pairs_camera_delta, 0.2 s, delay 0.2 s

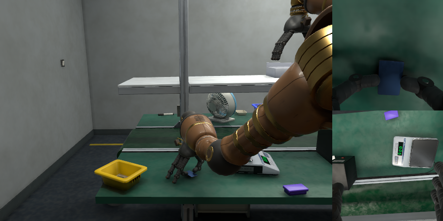R 497 -212 961, 2 98 21, -100 1 5, 126, tips 0 -75 145, 23 74 147, 0 74 147, -23 74 147. L 99 266 1048, 1 98 21, 85 -12 52, 26, tips 0 26 130, 23 -94 136, 0 -18 131, -23 -93 137. Camera 495, -2 -98 -21

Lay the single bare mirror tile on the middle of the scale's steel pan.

R: position x=+0 y=+0 z=+0 | L: position x=-1 y=-19 z=-4 grip=-15 thumb thumb_x=+0 thumb_y=-5 thumb_z=-2 index index_x=+0 index_y=+5 index_z=+4 middle middle_x=+0 middle_y=+6 middle_z=-3 ring ring_x=+0 ring_y=+10 ring_z=+6
